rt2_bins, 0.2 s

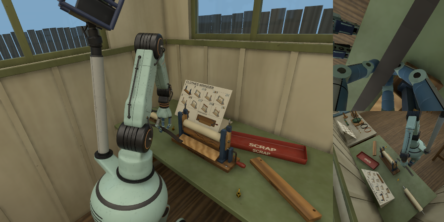R 272 197 112, -14 -2 -99, 99 -2 -14, 7, tips 0 -23 146, 6 1 147, -6 2 147. Base. Camera -347 -580 740, 57 68 -45, 74 -67 -8

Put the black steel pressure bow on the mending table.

0 119 146 95 128 128 128 255 128 128 128 128 128 128 128 128 128 128 128 128
